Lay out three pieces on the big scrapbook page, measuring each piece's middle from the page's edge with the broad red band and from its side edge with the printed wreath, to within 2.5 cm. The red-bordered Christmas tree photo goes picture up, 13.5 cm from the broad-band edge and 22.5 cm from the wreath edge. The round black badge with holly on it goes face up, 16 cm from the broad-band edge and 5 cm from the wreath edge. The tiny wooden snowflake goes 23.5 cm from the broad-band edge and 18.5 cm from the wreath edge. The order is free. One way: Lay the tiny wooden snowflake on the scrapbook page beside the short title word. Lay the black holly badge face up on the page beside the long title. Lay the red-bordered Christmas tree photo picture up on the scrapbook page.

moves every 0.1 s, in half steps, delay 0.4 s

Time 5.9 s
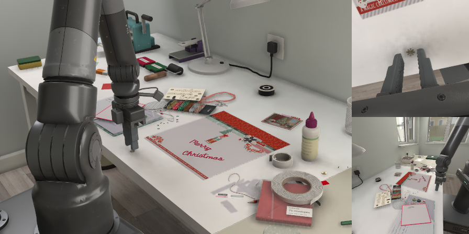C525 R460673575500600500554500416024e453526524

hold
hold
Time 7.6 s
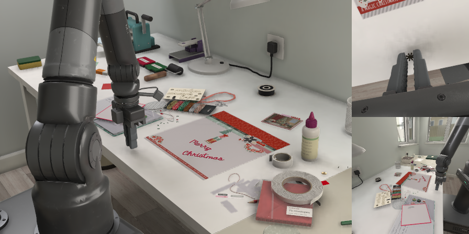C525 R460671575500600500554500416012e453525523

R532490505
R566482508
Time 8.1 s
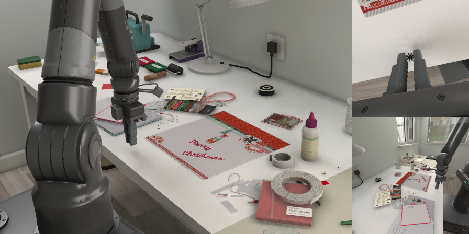C525 R460669574500600500554500416012e453524522

R604504514
R596516512
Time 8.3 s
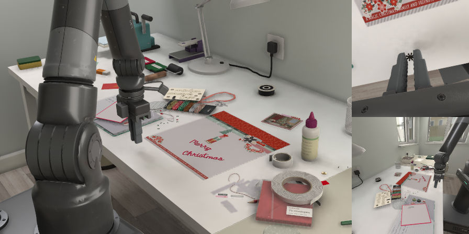C525 R466667575500600500554500416012e455524521

R582528510
R554536507
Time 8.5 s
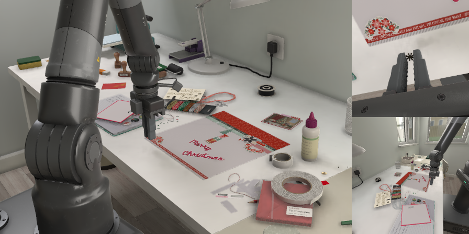C525 R476666577500600500554500416012e460525520

R526538503
R506530502
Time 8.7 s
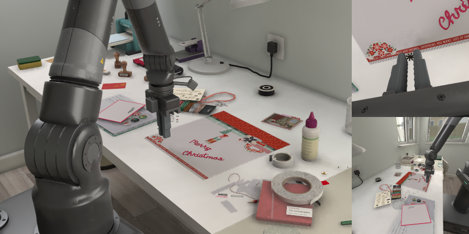C525 R487666578500600500554500416012e466526521

R502518501
R500506500
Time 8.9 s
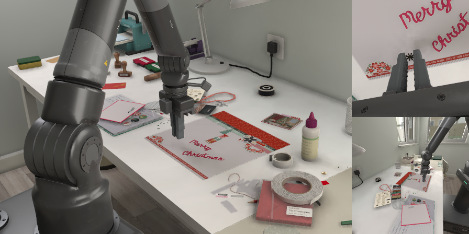C525 R496669579500600500554500416012e471529523

R500502500
hold
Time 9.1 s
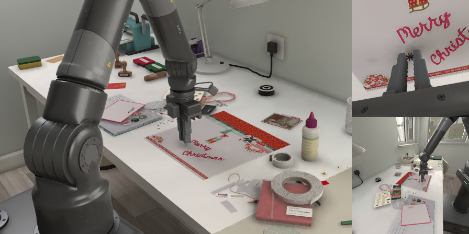C525 R499672579500600500554500416012e474532526

hold
R500498500
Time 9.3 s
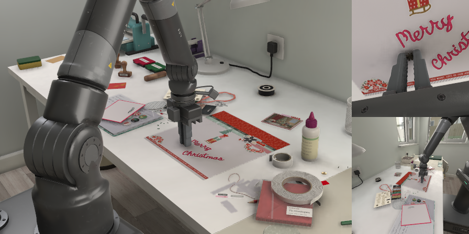C525 R499675579500600500554500416012e474533527

R500496500500500500508
hold
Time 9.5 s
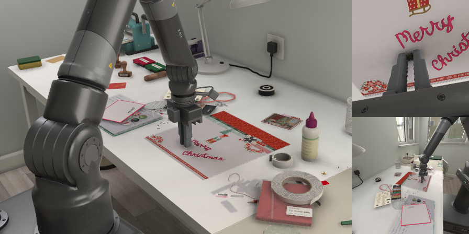C525 R499676579500600500554500416012e474534527

hold
R500500500
hold
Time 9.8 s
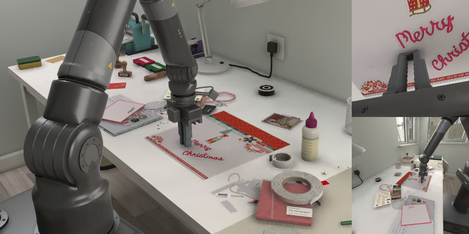C525 R499675579500600500554500416012e474534527

hold
R500498500
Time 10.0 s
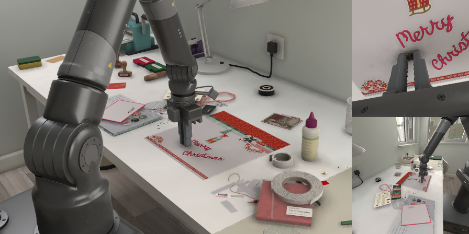C525 R499675579500600500554500416012e474533527

R500492500
R500482500
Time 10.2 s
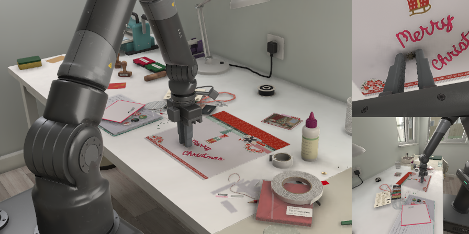C525 R499675579500600500554500416020e474533527

R500464500
R500452500
R500464500
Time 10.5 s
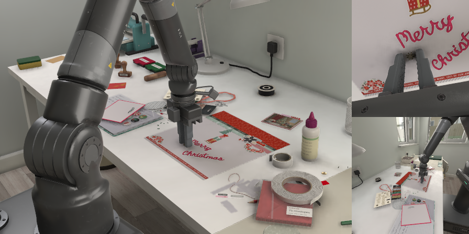C525 R499675579500600500554500416020e474533527

hold
hold
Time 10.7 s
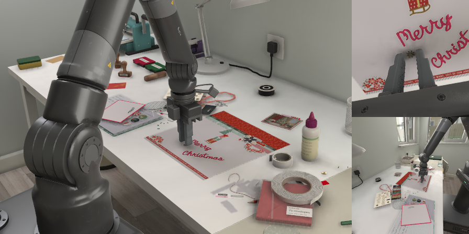C525 R499673580500600500554500416020e474533526

R477490525500510500504
R453482549500518500509
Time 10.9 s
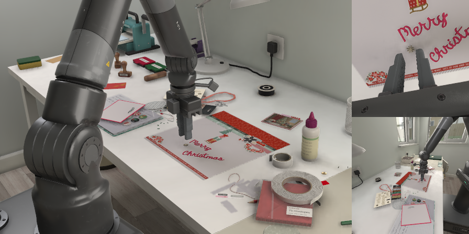C525 R499668580500600500554500416020e472530523

R433480571500526500500
R432486575500532500513
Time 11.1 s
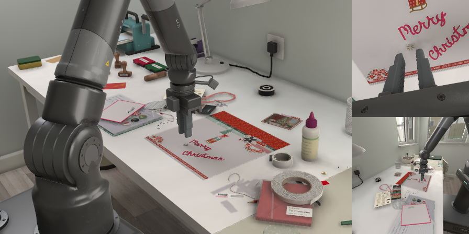C525 R499667579500600500554500416020e472529522

R427492577500534500500
R427496577500536500500
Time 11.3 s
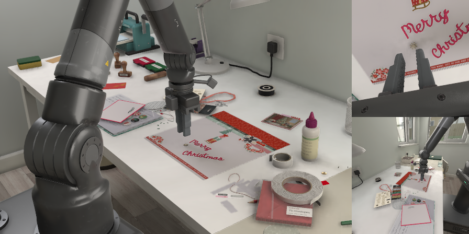C525 R496666583500600500551500414020e471529523

R427498577500536500500
R426502579500538500500
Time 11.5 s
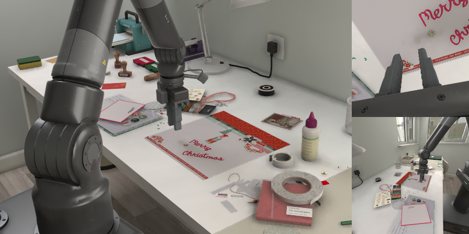C525 R490664589500600500543500409032e466530526

R428504580500536500500
R429506576500532500500
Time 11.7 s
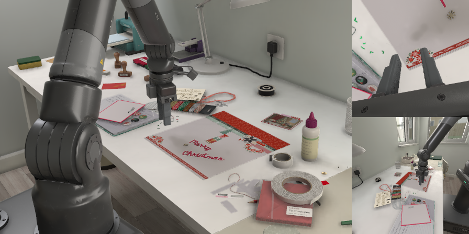C525 R483664597500600500531500405033e461531530

R438508566502526501500
R450510555502520501500
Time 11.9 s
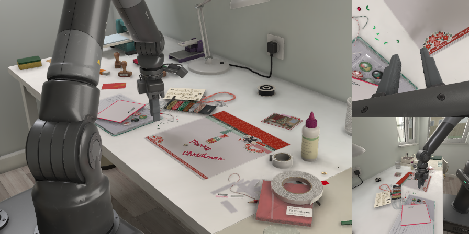C525 R475664605500600500519500402033e456534534

R470508533
R486504513500504500500
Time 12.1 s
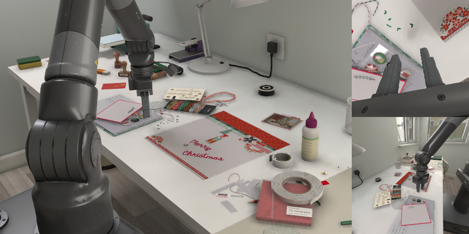C525 R468664613500600499506499400033e451537539

hold
hold
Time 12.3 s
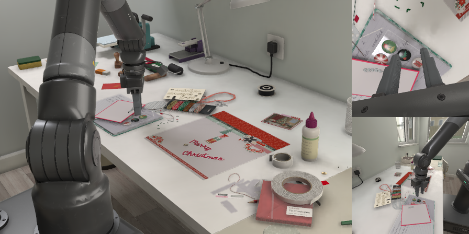C525 R462665619500600500498500400033e447541542

hold
R500516500
